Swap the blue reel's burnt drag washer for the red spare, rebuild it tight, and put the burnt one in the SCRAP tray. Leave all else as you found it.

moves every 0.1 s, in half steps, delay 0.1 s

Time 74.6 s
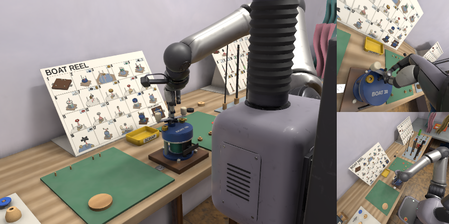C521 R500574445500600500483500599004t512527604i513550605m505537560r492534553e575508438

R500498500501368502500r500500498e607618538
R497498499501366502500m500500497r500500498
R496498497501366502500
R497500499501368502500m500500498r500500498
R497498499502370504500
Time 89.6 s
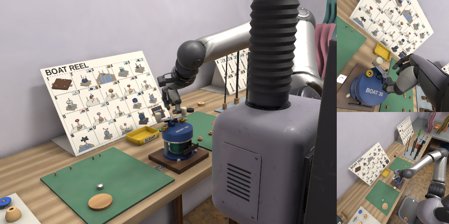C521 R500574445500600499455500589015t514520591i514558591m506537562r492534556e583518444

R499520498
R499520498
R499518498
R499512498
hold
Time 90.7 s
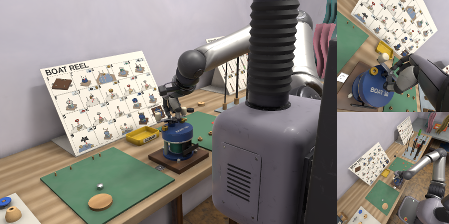C521 R500580445500600500455500589009t514524591i515554591m506537562r492534556e582519445

hold
Rm500500497
Rt500502500i500499500m500500497r500500498
Rr500500498
Rm500500498r500500498
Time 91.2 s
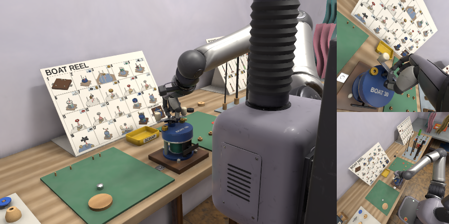C521 R500580445500600500455500589006t515526590i515553590m506537558r492534552e582519445

Rt500503499i500497500r500501498
hold
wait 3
R499494498
R499486498
R499480498t501504499
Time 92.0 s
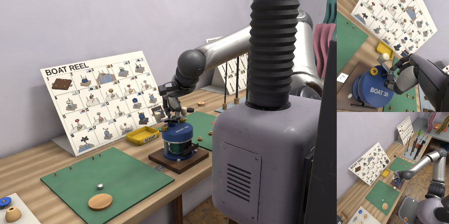C521 R500579445500600500455500589006t514527590i515552591m506537556r492535550e582519445

R499476498m500500499
R499476498t500502499
R494476496
R472476489502494499500
R446478478502488499500t500503499m500500501
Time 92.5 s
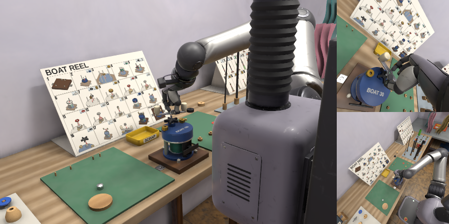C521 R499574445500600499455500589005t515527590i515552591m506537555r492535550e583518444

R416492466500484500500e418468497
R395510457500484500500e393470496
R387534454500484500500i500497498e377480495
R386550452500484500500i501496498m500500499e373492492
R394566455499482503500t501504498r499501499e377508492
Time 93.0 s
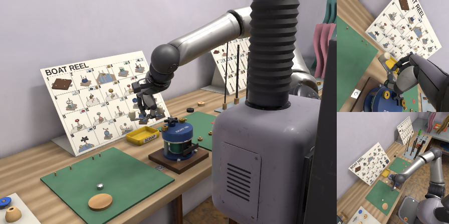C521 R480576437501600500445500584005t514527590i515552591m506537556r492535550e565511442

R403578459499482503500t501505498i501495498m500500498r499501498e385522493
R420590466499482503500t501506498m500500498e400532497
R437596473501484502500t500507497i501494497e413540501
R457590481501484502500m500501498r500500499
R474580488501484502500
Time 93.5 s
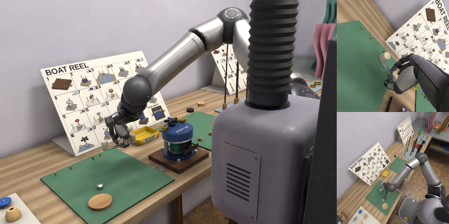C521 R462594429501600500435500576005t515527591i515552591m506537554r491536548e541515441

R487564493
R496552496500494500500
R498532496t500505498i500495498
Rt500503499i500497499m500499501
Rm500499502r500500501
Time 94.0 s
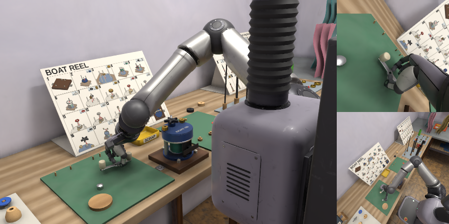C521 R459606428500600500430500572006t514527591i515552591m506538553r491536547e533522441

Rm500499503r500499502
hold
hold
R500502500
R500506500
R502510499
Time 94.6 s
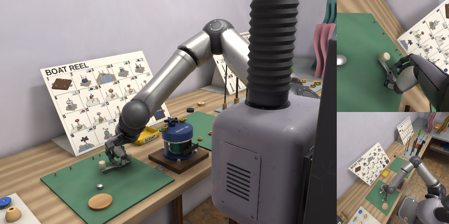C521 R459606428500600500430500572005t514527591i515552592m506537556r491535549e533522441

R501512497
R501512497
R500510500
R499498498t500504498i501496498
hold
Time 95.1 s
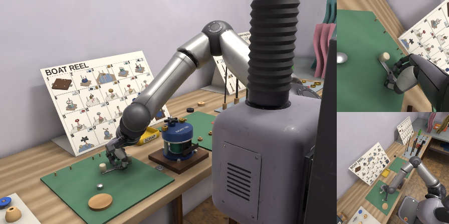C521 R459608428500600500430500572005t514527590i515552591m506537556r491535549e532523442

Rm500500499
Rr500501499
hold
hold
Rt500502499i500498499
Rt500501500i500499500r500499501
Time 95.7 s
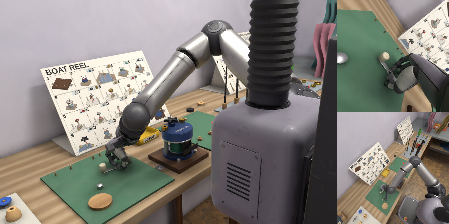C521 R459608428500600500430500572005t514527590i515552591m506537555r491536548e532523441

Rt500499500i500501500
Rt500497500i500503500
Rt500495500i500505500
Rt499494500i499505500m500500503r500500502
Rt500496500i499504500m500500505r500499504
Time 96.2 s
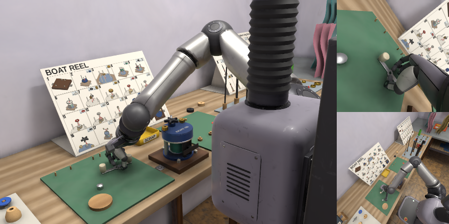C521 R459608428500600500430500572009t514525590i515555591m506537555r491535549e532523441

Rm500500505r500499505
R500494500m500500505
R500478500t500499500r500500503
R502462499
R501454497
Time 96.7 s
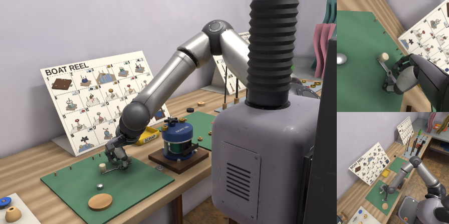C521 R459607428500600500430500572014t514521590i514559591m506537561r491534554e532522441

R501452497
R501452497
R500456500
R500472500
R500486500
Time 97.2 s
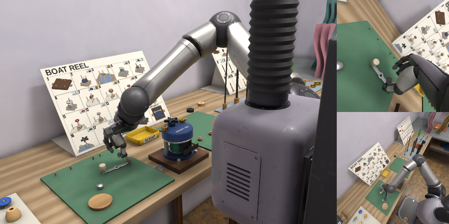C521 R459597428500600500430500572015t514520590i514559591m506537562r491534556e537517440

hold
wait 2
Rt500500501i500501501
Rt501496506i499505507
Rt500487512i498516513
Rt500476513i499525512
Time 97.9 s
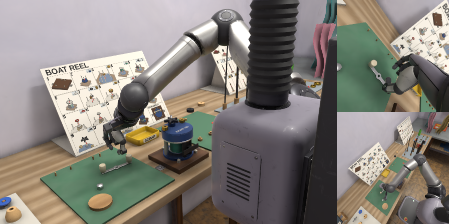C521 R459595428500600500430500572019t514518594i513562596m506537562r491534556e537516440

Rt499474507i500523505
Ri501514499
Rt499491499
Rt499496499
hold
Rt500502501i500499500
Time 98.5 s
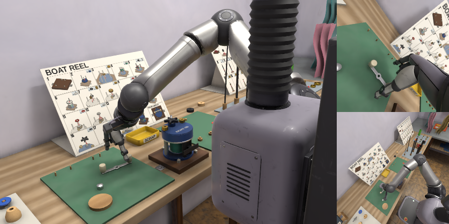C521 R459595428500600500430500572059t513490603i513585605m506537562r491534556e537516440

R504482498500506500500t500513501i500491500
R510456502499518503500t500516501i500489500e515484495
R524430508499528503500e534472492
R545416518500534500500t500510499i500491499e553466494
R566416525500534500500t500512500i500488500e572466495
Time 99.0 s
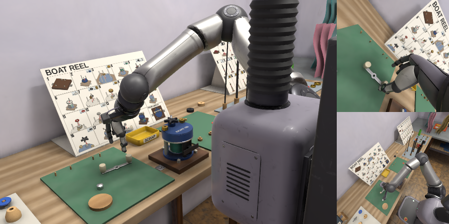C521 R462587430499600500439500579038t513505604i513574605m506537562r491534556e540514439

R582422530500534500500t500513500i500488500e584470498
R596436535500534500500t500511500i500488500e593478502
R603448540499534498500t500508500i500495500e598486502
R603460540499534498500t500502500i500496500e595496501
R599472537501534497500t500502500e586504501
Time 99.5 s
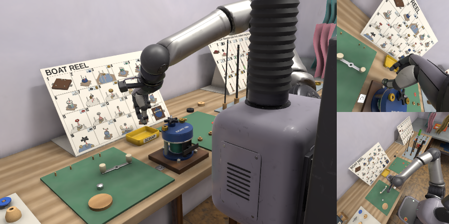C521 R481573437499600499461500592016t513520604i513559605m506537562r491534556e558508439

R588482532501534497500i500496499
R574492527501534497500t500506498i501492498m500500498r500500498
R558502522499528498500t500502500i500498500m499500500r501500500
R542512517t500505499i500496499m500500499r500500499
R527514509t500500501i500502501m500500501r500500501
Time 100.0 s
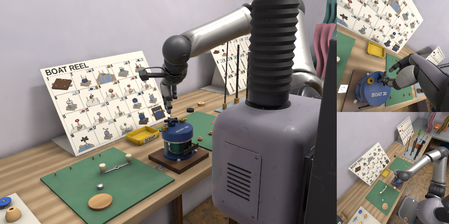C521 R498570444499600499484500599009t513523604i513553605m505537561r492534555e574509439

Rt499498501i499503501m500500501
hold
Rt500498500
Ri500501500
hold
R499500498502504499500
R499504498502508499500
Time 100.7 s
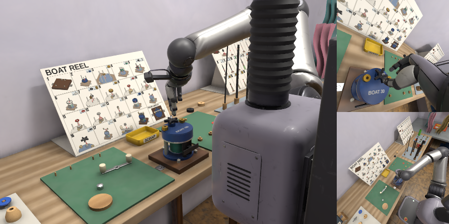C521 R501572445499600499485500599013t513522604i513557605m505537562r491534555e577510440

R498508496
R498512496
R499514498500502500500
R499516498
R497516499
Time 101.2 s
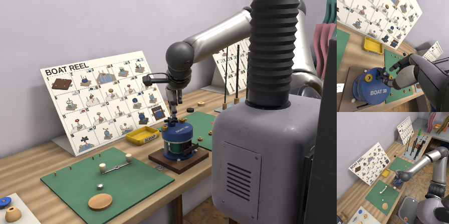C521 R501574445500600500489500599013t513522604i513557605m505537562r491534555e575510440

R497516499
R499516498e494508510
R499516498
R499512498
R499508498
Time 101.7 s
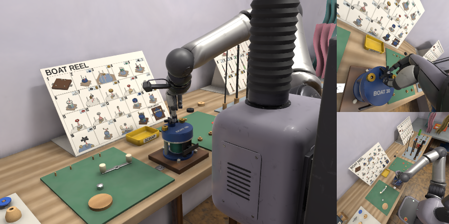C521 R501578445500600500489500599013t513522604i513557605m505537562r491534555e573511441

hold
hold
hold
R498498501500460500500
R498498501500420500500
R499498503500390500500e607582525
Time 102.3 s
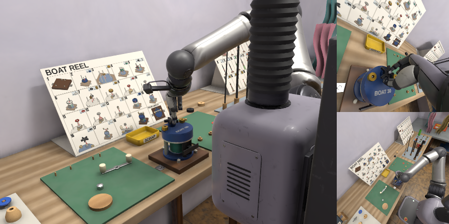C521 R500579445500600500484500599013t513521604i513557605m505537562r491534555e574512442

R497498504500382500500
R495500503501380502500
R494500501501380502500t499500500
R494498501501380502500
R494498501503380501500
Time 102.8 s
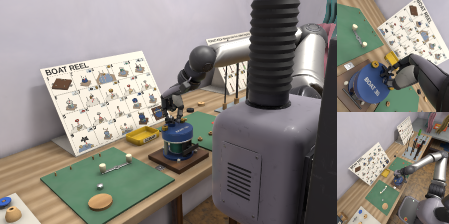C521 R500579446500600499415501552013t513521604i512558606m505537562r491534555e595530446

R494498501503380501500
R493498499501380502500e475520522
R495498498501380502500
R494500496499378503500
R493498495499378503500i500498499
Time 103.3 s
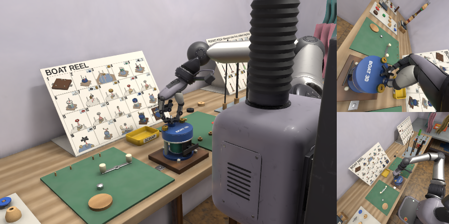C521 R499579446501600500406501466014t513521604i512558606m505537562r491534555e593537450

R495498494499378503500t499501500
R496498493501378502500
R496498493500380500500i501499500
R498498492500380500500t500501500e399496513
R498498492500380500500
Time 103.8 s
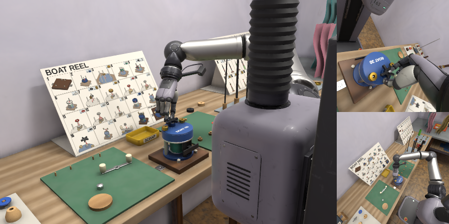C521 R498578446500600500470500405013t512521604i512557605m505537562r491534555e575533455

R501498493500380500500
R501498493500380500500
R503498492500380500500e423468481
R504498494500390500500e436446467
R503498496502436499500
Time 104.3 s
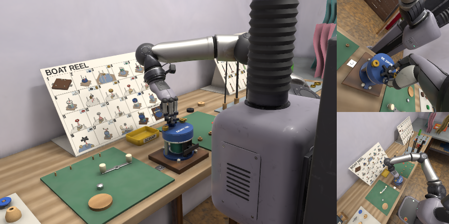C521 R498578444499600500557500418013t513522605i513557605m505537562r491534555e555532454

R502498499502488499500
R500498500500512500500
R501498502500512500500
Ri500499500
hold
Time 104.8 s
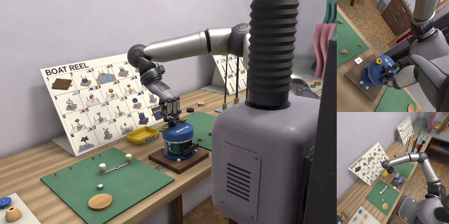C521 R498578444500600500573500432013t513522605i513557605m505537562r491534555e551526451

hold
R499492498
R499484498
R499478498i500498500
R501478497500506500500
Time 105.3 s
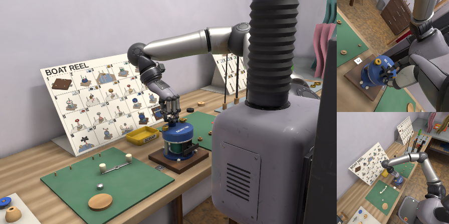C521 R498577444500600500573500431012t513522605i513557605m505537562r491534555e551526451

R499486498500538500500i499500500
R498492501500576500500i500501500
R499496503500602500500
R499498503500612500500
R499498503500614500500
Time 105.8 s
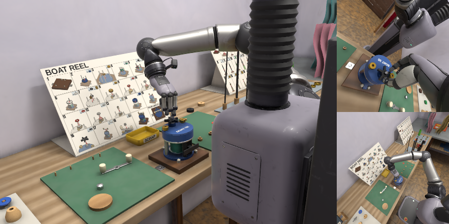C521 R498575445500600500536500407012t513522605i513557605m505537562r491534555e557525451

R499498503500614500500
R501498502498614501500
R503498501498614501500
R503498501498614501500
R503498501500614500500
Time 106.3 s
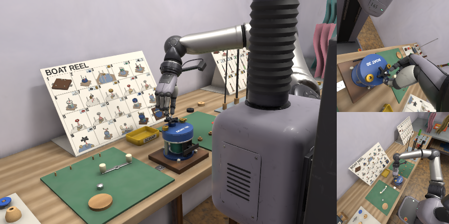C521 R498575446500600500452500412012t513522605i513557605m505537562r491534555e576524450

R502498499500614500500
R502498499500612500500e573498468
R504498498499612503500e564506472
R504498498499614503500e551508477
R503498496499614503500e530500480
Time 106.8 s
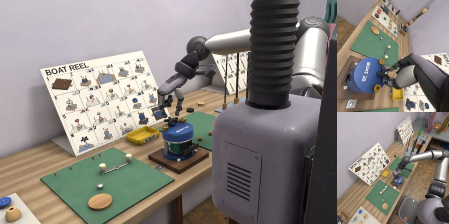C521 R500575446501600500402501479012t513522605i513557605m505537562r491534555e593524444

R502498495500614500500e510490488
R501496497500614500500e487484497
R501496497501616502500e465478506
R500498500501616502500e444474513
R499498498501616502500e423468516
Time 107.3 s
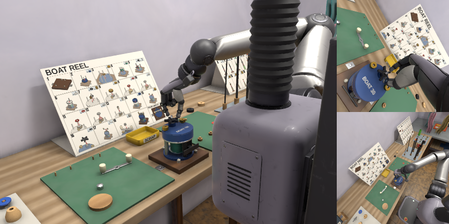C521 R501575445501600500420501560012t513522605i513557605m505537562r491534555e595522442

R498498496501616502500e406452505
R499500494501610502500
R499506494503578501500
R500514496
R499520498
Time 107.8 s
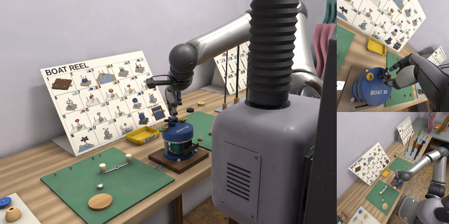C521 R500575445500600500483500598012t513522605i513557605m505537562r491534555e577512441

R500518500498496501500
R498512501498460501500
R498504501500422500500e577560524
R498502501500394500500
R497500504500384500500
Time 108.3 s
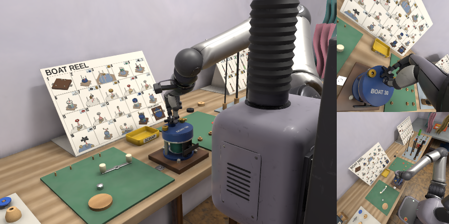C521 R501578445500600500458500591013t513522605i513557605m505537562r491534555e580515443

R495500503500382500500
R494498501501382502500
R494498501501380502500t500499500
R494498501501380502500
R494498501501380502500
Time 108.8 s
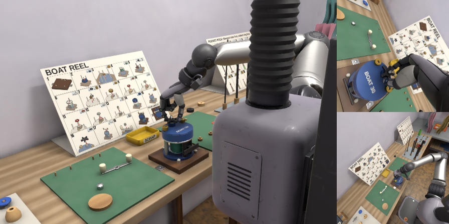C521 R500578446501600499403501525013t513522605i513558605m505537562r491534555e597533447

R493498499501382502500
R492498497501380502500i500499500
R494498496501380502500t499501500
R495498494499380503500
R495498494499380503500e415494527
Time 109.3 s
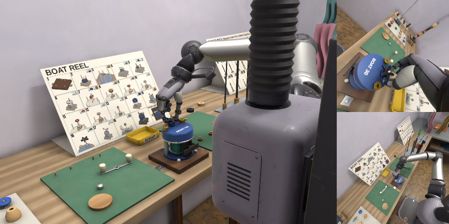C521 R499578446501600500420501440014t513521605i512558606m505537562r491534555e590535451

R496498493499380503500i500498500
R496498493501380502500
R498498492500380500500i501498499
R498498492500382500500
R499498494500382500500i501498499
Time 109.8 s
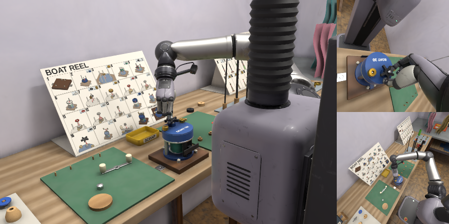C521 R498578445500600500498500400013t513521605i512557605m505537562r491534555e570533455

R501498493500382500500
R504498494500382500500e425480484
R504498494502390499500e437460473
R503498496502436499500e463452472
R501498497500488500500
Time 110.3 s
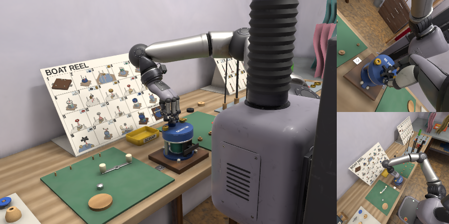C521 R498578444500600500574500433013t512521605i513557605m505537562r491534555e552529453

R500498500500514500500
hold
Ri500499500
hold
hold
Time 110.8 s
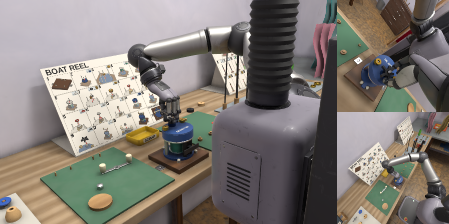C521 R498578444500600500572500431013t512522605i513557605m505537562r491534555e551525450

R499492498
R499484498i500499501
R499478498
R499478498500506500500
R500486500500538500500i500500499
R498492501500574500500i500501499
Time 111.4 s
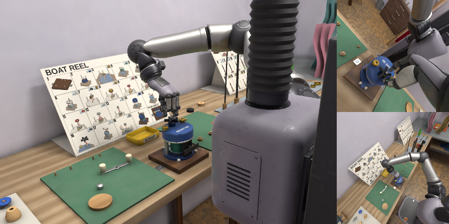C521 R498575444500600500571500429012t512522605i513556606m505537562r491534555e551524450

R499498503500602500500
R499498503500612500500
R499498503500614500500
R499498503500614500500
R501498502498614501500
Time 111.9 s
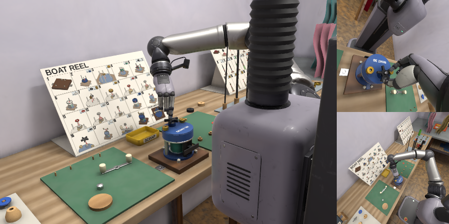C521 R498575445500600501502501400013t512522605i513557605m505537562r491534555e563524451

R503498501498614501500
R503498501498612501500
R503498501500612500500
R502498499500614500500
R504498498500614500500e574496465
